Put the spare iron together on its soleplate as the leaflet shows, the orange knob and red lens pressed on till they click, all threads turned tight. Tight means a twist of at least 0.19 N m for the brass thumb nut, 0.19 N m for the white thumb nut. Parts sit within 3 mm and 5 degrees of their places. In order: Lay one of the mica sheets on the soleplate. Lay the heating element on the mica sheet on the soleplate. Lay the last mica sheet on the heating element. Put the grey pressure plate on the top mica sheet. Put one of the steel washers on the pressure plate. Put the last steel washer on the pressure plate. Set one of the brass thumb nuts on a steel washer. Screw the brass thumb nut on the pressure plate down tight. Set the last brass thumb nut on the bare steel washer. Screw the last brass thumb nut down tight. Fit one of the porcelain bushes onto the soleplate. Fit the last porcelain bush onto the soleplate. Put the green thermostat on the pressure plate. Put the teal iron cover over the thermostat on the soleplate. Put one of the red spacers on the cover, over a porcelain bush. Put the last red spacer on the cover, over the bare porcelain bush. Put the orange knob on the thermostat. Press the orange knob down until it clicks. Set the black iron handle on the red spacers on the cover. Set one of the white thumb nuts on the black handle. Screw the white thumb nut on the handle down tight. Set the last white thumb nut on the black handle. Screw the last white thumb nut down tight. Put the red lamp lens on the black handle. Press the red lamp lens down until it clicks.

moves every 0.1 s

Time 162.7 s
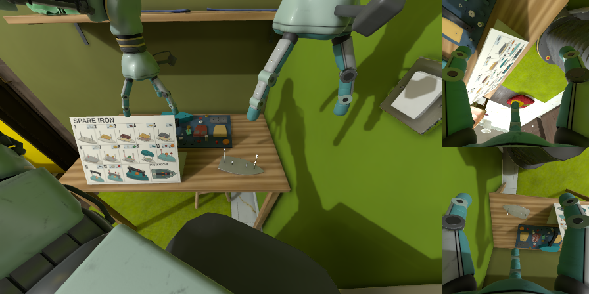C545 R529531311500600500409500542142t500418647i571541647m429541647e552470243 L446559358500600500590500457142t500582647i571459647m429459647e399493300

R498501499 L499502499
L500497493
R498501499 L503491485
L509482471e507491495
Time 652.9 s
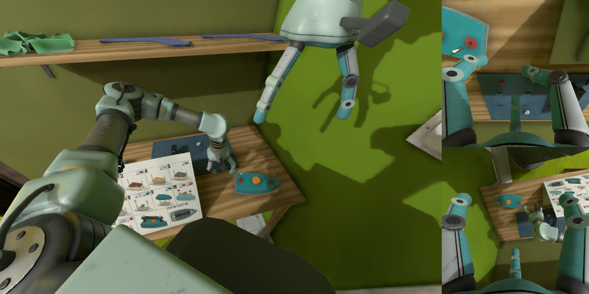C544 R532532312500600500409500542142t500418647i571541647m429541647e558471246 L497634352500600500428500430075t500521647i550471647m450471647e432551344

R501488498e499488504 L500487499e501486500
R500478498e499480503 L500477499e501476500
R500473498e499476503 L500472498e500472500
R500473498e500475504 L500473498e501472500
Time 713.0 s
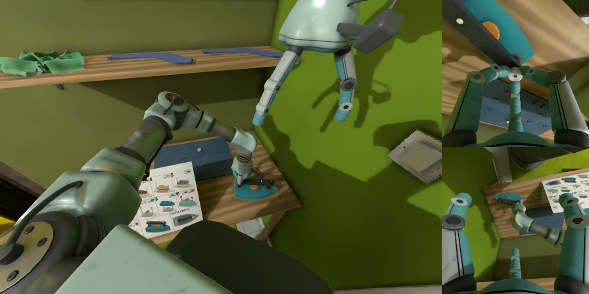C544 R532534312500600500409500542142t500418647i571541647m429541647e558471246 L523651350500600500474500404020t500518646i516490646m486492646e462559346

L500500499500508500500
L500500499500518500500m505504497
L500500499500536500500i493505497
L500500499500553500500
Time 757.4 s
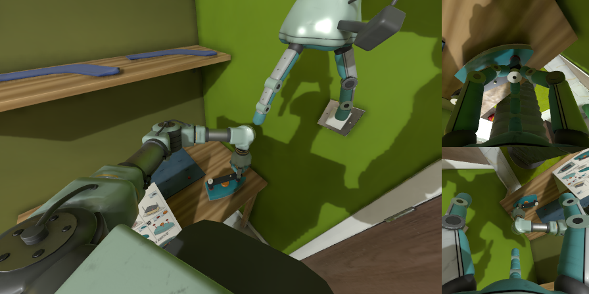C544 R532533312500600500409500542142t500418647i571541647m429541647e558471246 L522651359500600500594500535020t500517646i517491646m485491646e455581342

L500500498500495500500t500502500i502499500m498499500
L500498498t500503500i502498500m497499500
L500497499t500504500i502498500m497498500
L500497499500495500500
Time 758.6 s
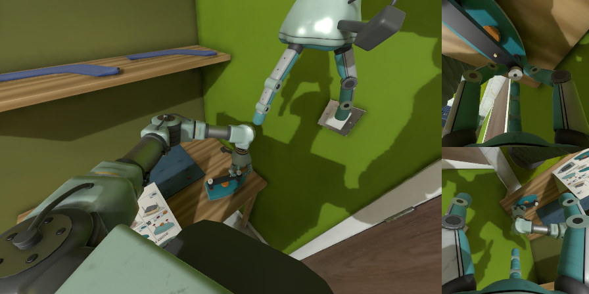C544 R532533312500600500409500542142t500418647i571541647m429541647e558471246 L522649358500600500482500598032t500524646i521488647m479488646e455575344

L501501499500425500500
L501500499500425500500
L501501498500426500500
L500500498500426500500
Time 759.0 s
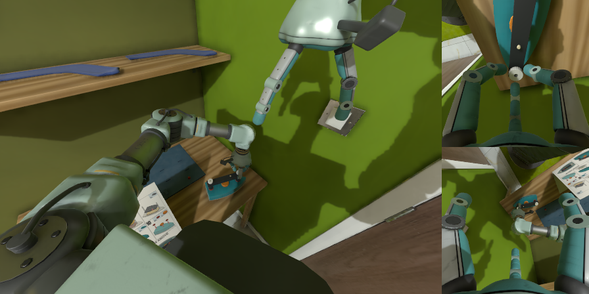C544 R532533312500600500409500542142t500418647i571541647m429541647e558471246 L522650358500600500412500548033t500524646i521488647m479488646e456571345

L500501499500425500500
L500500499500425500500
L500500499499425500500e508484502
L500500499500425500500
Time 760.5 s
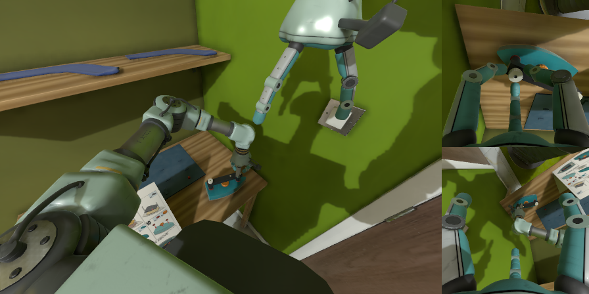C544 R532533312500600500409500542142t500418647i571541647m429541647e558471246 L522649358500600500472500404033t500524646i521488647m479488646e460561346

hold
hold
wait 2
Lt500496500i496502500m503502500
L501500499
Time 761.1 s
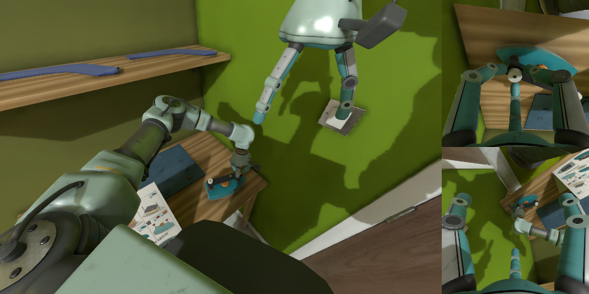C544 R532533312500600500409500542142t500418647i571541647m429541647e558471246 L522650358500600500472500404031t500523646i521488647m480488646e460562346

Li496502500m503502500
Lt500496501i496503500m503502501
Lm503502501
Lt500500499i498501499m501501499
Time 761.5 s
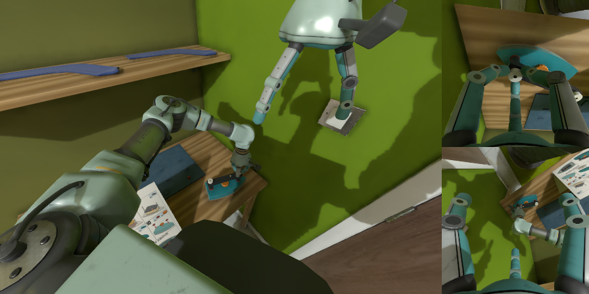C544 R532533312500600500409500542142t500418647i571541647m429541647e558471246 L522650358500600500472500404023t500519647i517491647m483490647e460561346

Lt500497497i494503496m506504496
Lt500493496i489506494m511506494
L500500499500504500500t500492497i488507494m511506494
L500500498500512500500
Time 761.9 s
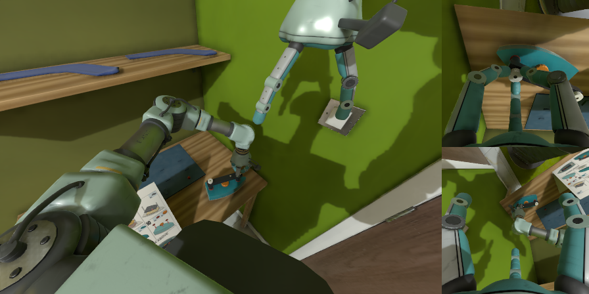C544 R532533312500600500409500542142t500418647i571541647m429541647e558471245 L522650358500600500470500405020t500518645i515491646m483491646e460562345

L500500498500527500500i490506495
L500500498500545500500m511505495
L500500499500559500500
L500500499500566500500
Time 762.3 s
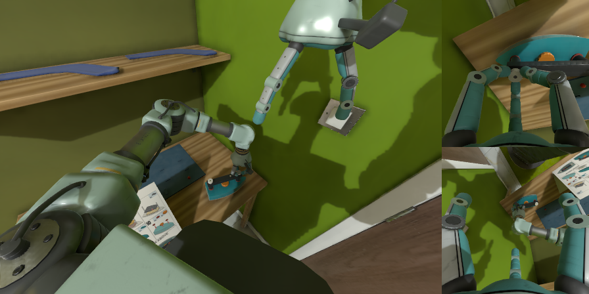C544 R532533312500600500409500542142t500418647i571541647m429541647e558471245 L522650358500600499425499433020t500518646i515492646m483491646e459564345

L500500499501568500500
L500500499501569500500
L500500499500569500500
L500500499500569500500
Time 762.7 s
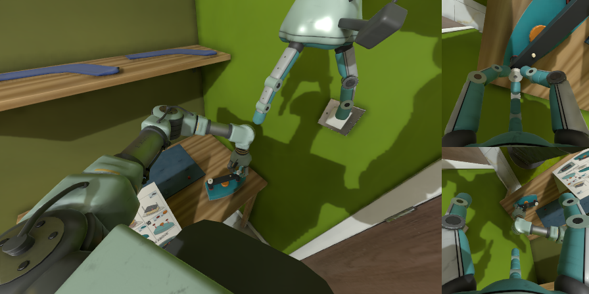C544 R532533312500600500409500542142t500418647i571541647m429541647e558471246 L522650358500600500400500509020t500518646i515492646m483491646e457569345

L501500499500568500500
L501500498500568500500
L501500498500569500500e499507498
L501500498500569500500
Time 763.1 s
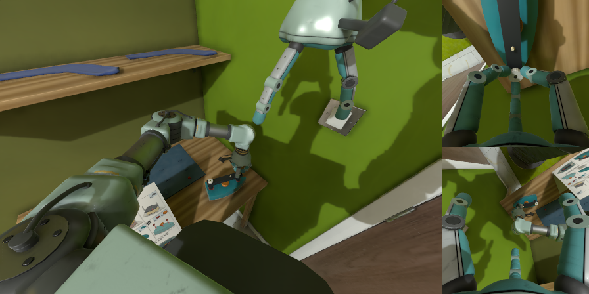C544 R532533312500600500409500542142t500418647i571541647m429541647e558471246 L522650358500600500439500579020t500518646i515492646m484491646e456573344

L501500498500569500500
L501500498500569500500
L501500498500569500500
L501500498500569499500
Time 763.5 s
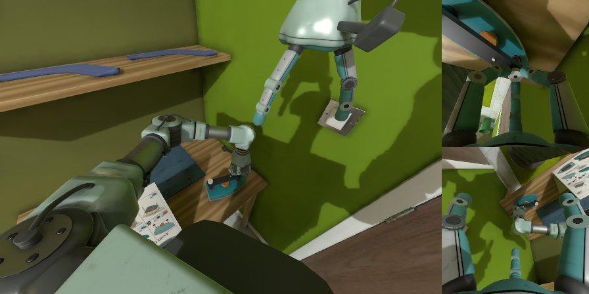C544 R532533312500600500409500542142t500418647i571541647m429541647e558471246 L522650359500600500516500599020t500518646i516492646m484491646e455576343

L501500498500569499500
L501500498500569500500
L501500498500569500500
L501500498500569500500
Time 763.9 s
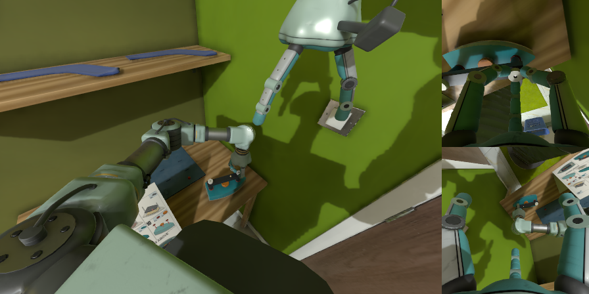C544 R532533312500600500409500542142t500418647i571541647m429541647e558471245 L522650359500600500583500555020t500518646i516492646m484491646e455580342

L500500498500556500500
L500500498500535500500
hold
Lt500494497i490504495m509504496
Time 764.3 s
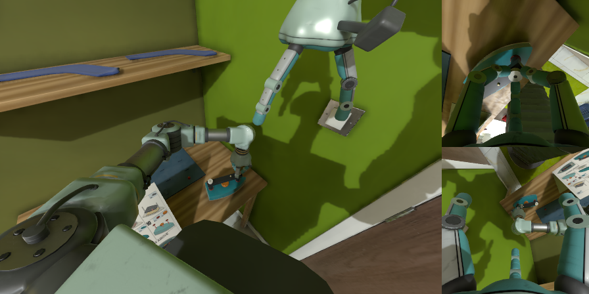C544 R532533312500600500409500542142t500418647i571541647m429541647e558471245 L522650359500600500599500517020t500518646i516492646m484491646e454582342

Lt500495497i491503496m508503496
Lt500495498m507503497
L500500498500498500500t500498499i496502498m504502498
L500500498500495500500t500499500i500501500m500501500
L501499498501494500500t500501500i501500500m499499500
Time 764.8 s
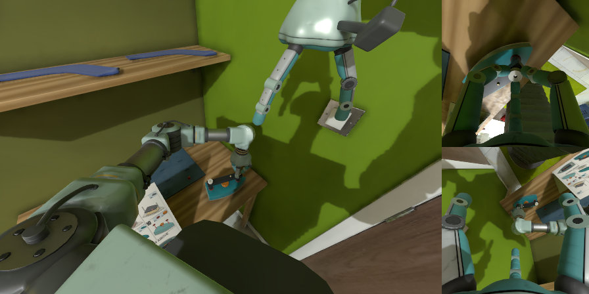C544 R532533312500600500409500542142t500418647i571541647m429541647e558471246 L522650358500600500598500520022t500519646i517492646m483491646e454582342

Lt500502500i502499500m497499500
L500499498t500503500i502498500m497498500
L500499498500500500500
L500500499500488500500
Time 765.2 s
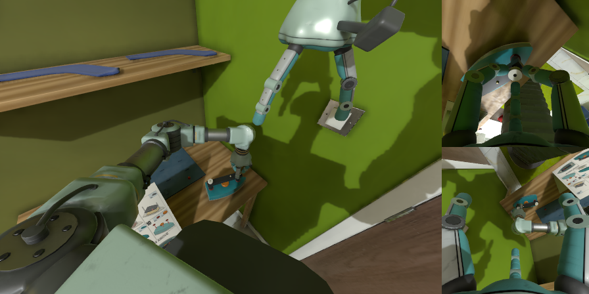C544 R532533312500600500409500542142t500418647i571541647m429541647e558471246 L522650358500600500597500523028t500522646i519490646m481489646e454582342

L500500499500465500500t500501500i501499500
L500501499500444500500t500502500i502498500m499499500
L500500499500433500500e503486504
L500500499500431500500
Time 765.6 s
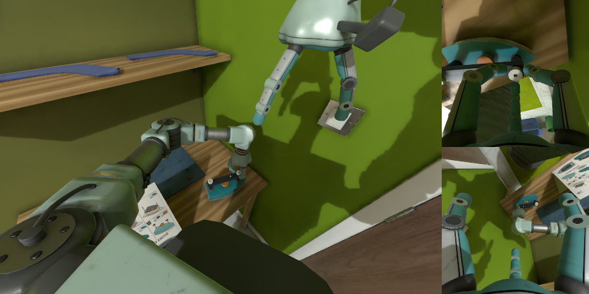C544 R532533312500600500409500542142t500418647i571541647m429541647e558471246 L522650358500600500565500576032t500524646i521488646m480488646e454580343

L500500499500430500500
L500500499500430500500m499500500
L501500499500430500500
L501500499500430500500
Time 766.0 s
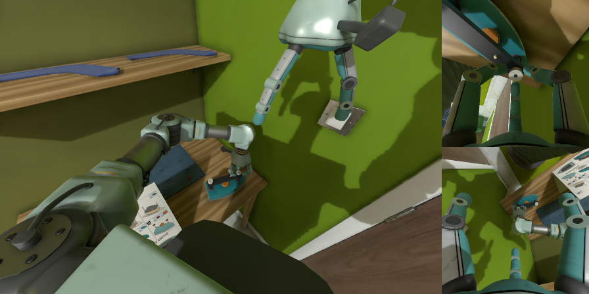C544 R532533312500600500409500542142t500418647i571541647m429541647e558471246 L522650358500600500487500599033t500524646i521488647m479488646e455575344

L501501498500430500500
L500501499500430500500
L500500498500430500500
L500500499500429500500
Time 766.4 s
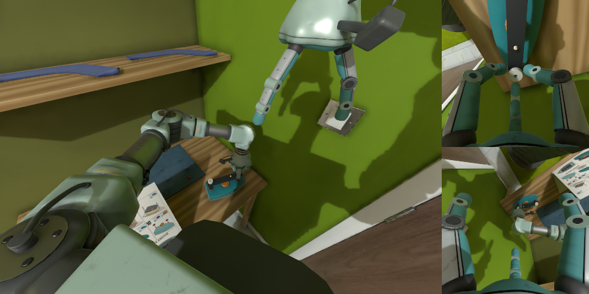C544 R532533312500600500409500542142t500418647i571541647m429541647e558471246 L522650358500600500418500557033t500524646i521488647m479488646e456572344

L500500499500429500500
L500501499500430500500
L500500499500430500500e507485502
L500500498499430500500
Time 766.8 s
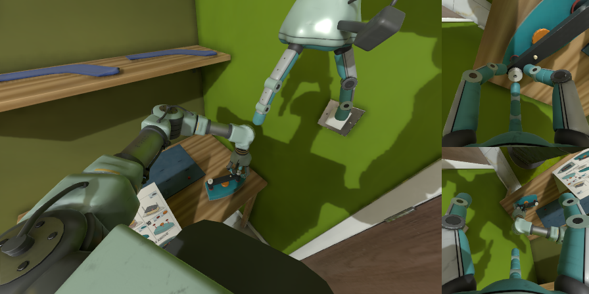C544 R532533312500600500409500542142t500418647i571541647m429541647e558471246 L522650358500600500403500476033t500524646i521488647m479488646e457568345

L501500499500430500500
L500501499500430500500
L500501499500430500500
L500502498500442500500
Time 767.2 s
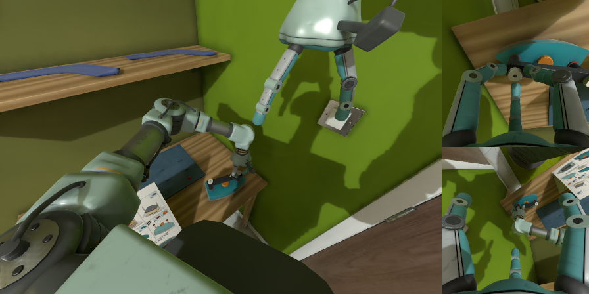C544 R532533312500600500409500542142t500418647i571541647m429541647e558471246 L522650359500600500453500412033t500524646i521488647m479488646e459564345

L501501498500464500500
hold
hold
hold
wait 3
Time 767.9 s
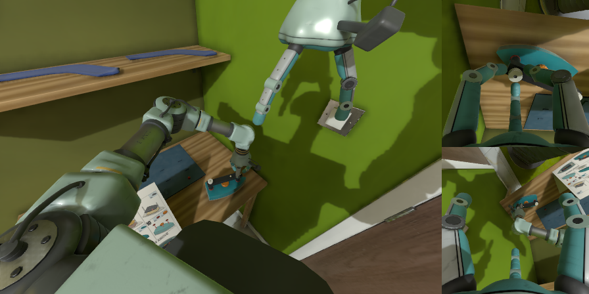C544 R532533312500600500409500542142t500418647i571541647m429541647e558471246 L522650358500600500472500404033t500524646i521488647m479488646e460562346

L499501499
hold
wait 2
Lt500497500i496502500m503502500
hold
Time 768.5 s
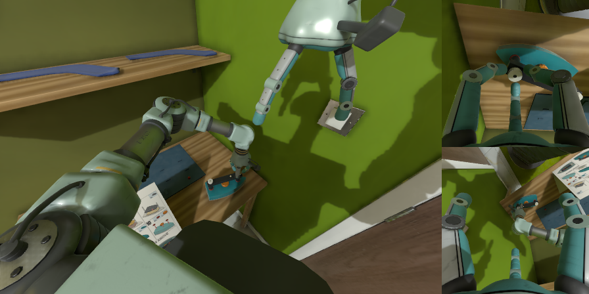C544 R532533312500600500409500542142t500418647i571541647m429541647e558471246 L522650359500600500472500404032t500523646i521488647m479488646e459563346

Lt500496500i496502500m504502500
Lt500496500i496502500m504502500
Li496502500m504502500
Lt500501500i498501499m501500500
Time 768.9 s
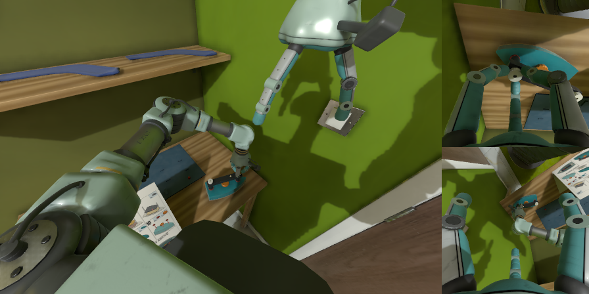C544 R532533312500600500409500542142t500418647i571541647m429541647e558471246 L522650359500600500472500404022t500519646i517490647m484491647e459563346

Lt500498499i495503497m504502498
Lt500495498i491505495m507504496
L500501498500501500500
L500500498500508500500t500495498i491505496m507504497
L500500498500518500500
L500500498500536500500
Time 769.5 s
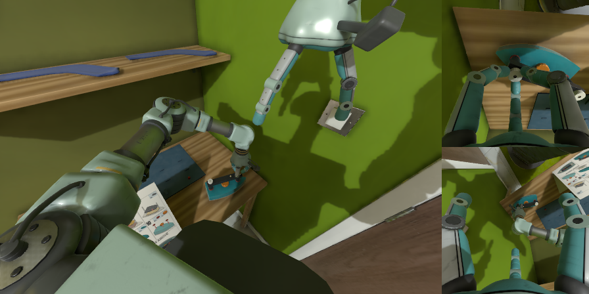C544 R532533312500600500409500542142t500418647i571541647m429541647e558471246 L522650358500600500464500407020t500518646i516490646m484491646e459563345

L501500498500552500500i492506496
L500500499500564500500m508503496
L500500499500568500500
L500500498500569500500
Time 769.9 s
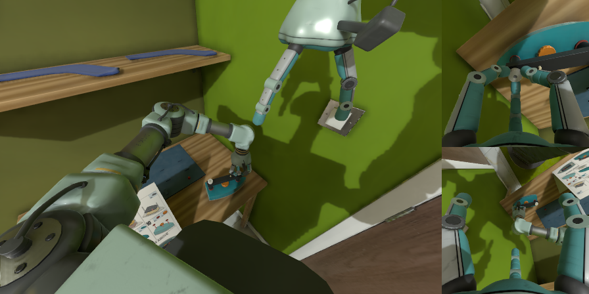C544 R532533312500600500409500542142t500418647i571541647m429541647e558471245 L522650358500600499414500450020t500518646i515490646m484491646e458567345

L500500498500569500500t500494497i491507495m510504495
L500500498500569500500t500493497i489507495m511505495e499507499
L500500498500569500500t500492497i489508494m512505495
L500500498500569500500
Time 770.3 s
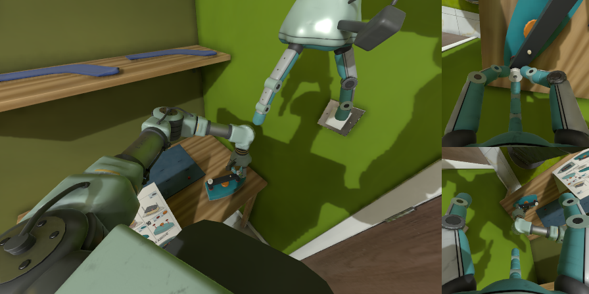C544 R532533312500600500409500542142t500418647i571541647m429541647e558471245 L522650358500600500404500529020t500518645i515491646m484491646e457570345

L500500498500569500500
L500500499500569499500m512505494
L500500498500568499500
L500500498501568500500
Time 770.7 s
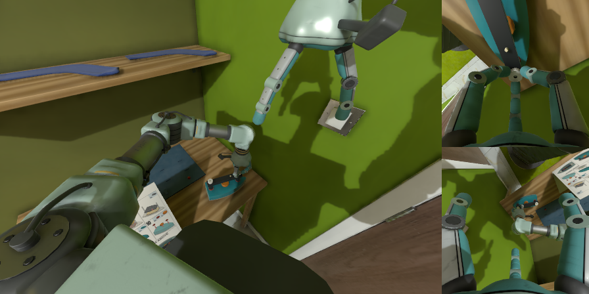C544 R532533312500600500409500542142t500418647i571541647m429541647e558471245 L522650358500600499456501590020t500518646i515491646m484491646e455574344

L500500498501569500500
L500500498501569500500
L500500499500569500500
L500500499500569500500
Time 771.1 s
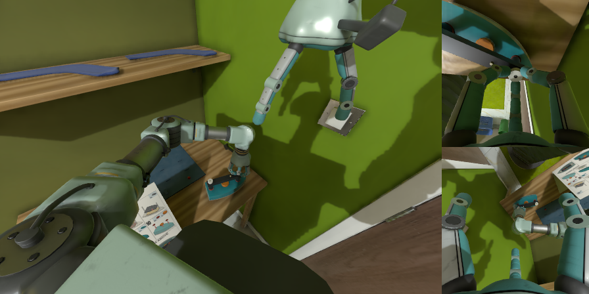C544 R532533312500600500409500542142t500418647i571541647m429541647e558471245 L522650358500600500536500593020t500518646i515492646m485492646e455578343

L500500499500569500500
L500500499500569500500
L500500498500565500500
L500500498500546500500
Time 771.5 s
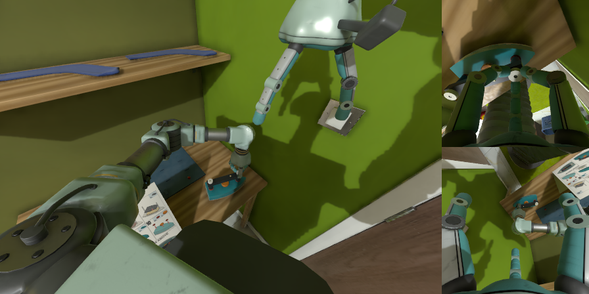C544 R532533312500600500409500542142t500418647i571541647m429541647e558471246 L522650359500600500593500538020t500518646i515492646m485492646e454581342

Lt500493497i491505496m509503496
Lt500495497i492504496m507502497
hold
Li492504496
Lt500496498i494503497m505502498
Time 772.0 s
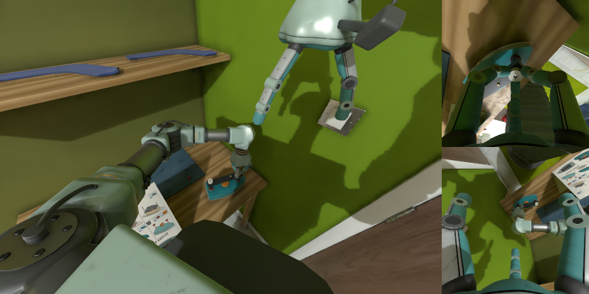C544 R532533312500600500409500542142t500418647i571541647m429541647e558471246 L522650358500600500598500518020t500519645i516491646m485491646e454582342

L501500499500497500500t500498499i498501499m502501499
L501500499500495500500t500501500i501500500m499500500
L501499499t500502500i502499500m498499500
Lt500503500i503498500m497498500
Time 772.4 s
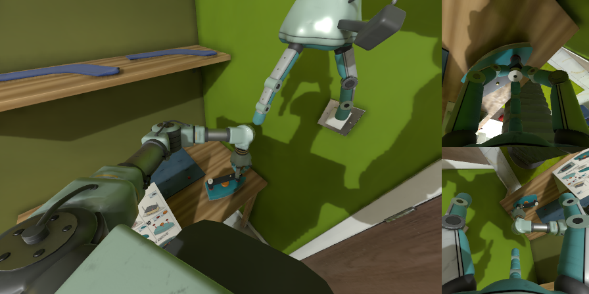C544 R532533312500600500409500542142t500418647i571541647m429541647e558471246 L522650359500600500598500522024t500520646i518490646m483490646e454582342

Lt500503500
L500500498501496500500i503498500
L500500498501476500500m498499500
L500500499500454500500t500501501e502489503
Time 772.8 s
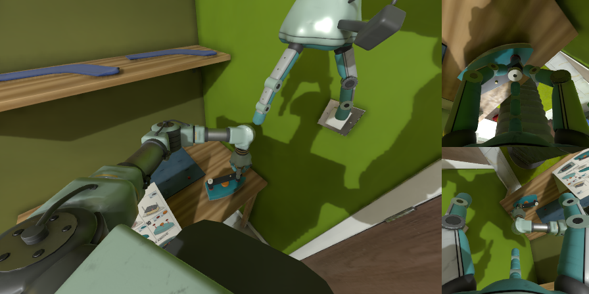C544 R532533312500600500409500542142t500418647i571541647m429541647e558471246 L522650358500600500593500536030t500523646i521489646m480489646e454582342

L500500499500437500500t500501501m498499501
L500500499500431500500t500501501
L500500499500430500500
L500500499500430500500
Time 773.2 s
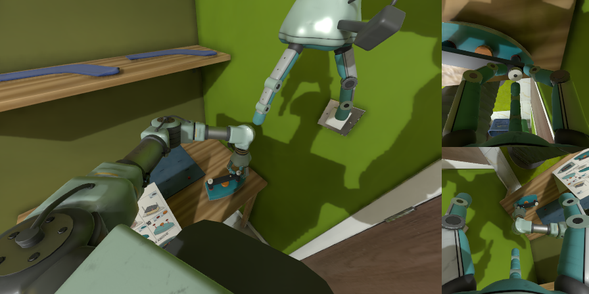C544 R532533312500600500409500542142t500418647i571541647m429541647e558471246 L522650358500600500538500592032t500524647i521488646m479488647e455578343

L500500499500430500500
L500500499500430500500
L501501498500430500500
L501501498500430500500
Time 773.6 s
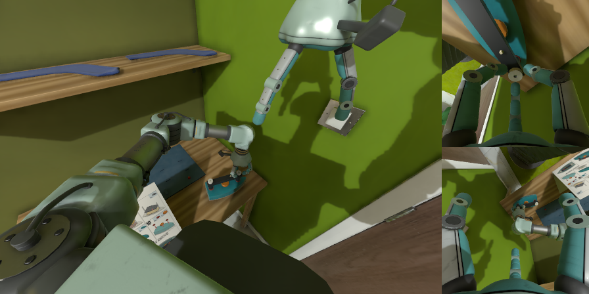C544 R532533312500600500409500542142t500418647i571541647m429541647e558471246 L522650358500600500457500590032t500524647i521488646m479488647e455574344

L501500498500430500500
L500500499499430500500
L500500499499430500500
L500500499500429500500
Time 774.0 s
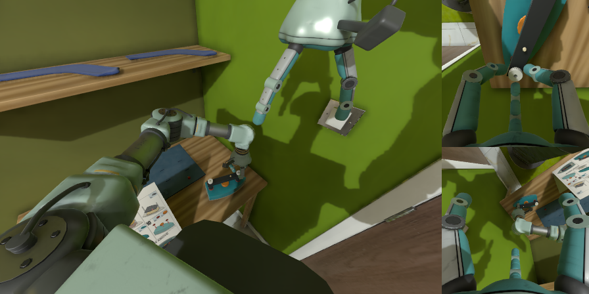C544 R532533312500600500409500542142t500418647i571541647m429541647e558471246 L522650359500600500404500528032t500524647i521488646m479488647e456571345

L500501499500429501500e508485502
L501500499500430500500
L500500499500430500500
L500500499500430500500
